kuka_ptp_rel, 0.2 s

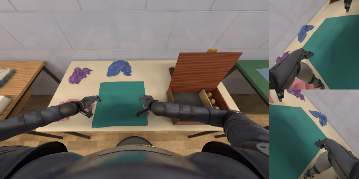R joints 35 40 -82 122 7 -70 65, 385 -66 72, 0 0 -100, 93 36 0, 96, tips 15 -12 123, 21 106 124, 4 106 125, -12 106 122, -28 102 103. L joints 15 74 -59 124 17 -39 55, 379 277 73, 0 0 -100, -95 33 0, 96, tips 15 12 123, 21 -105 125, 4 -106 126, -13 -107 122, -28 -104 102. Torso joints 808. Base. Head 0 57. Camera 120 0 706, 54 0 -84, 0 -100 0

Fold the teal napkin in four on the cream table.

R: PTP_REL {A1 -0.22, A2 -1.40, A3 0.79, A4 -2.14, A5 -0.32, A6 -0.71, A7 1.30}
R: SET_index({index_x 0.1, index_y -2.4, index_z 0.2})
R: SET_ring({ring_x -0.3, ring_y -2.8, ring_z 0.2})
R: SET_little({little_x 0.2, little_y -1.7, little_z 1.1})
L: PTP_REL {A1 2.26, A2 -1.72, A3 -1.78, A4 -1.42, A5 -0.79, A6 -1.67, A7 2.21}
L: SET_index({index_x 0.0, index_y 1.7, index_z -0.1})
L: SET_ring({ring_x 0.0, ring_y 1.2, ring_z 0.0})
L: SET_little({little_x -0.1, little_y 1.0, little_z 1.0})
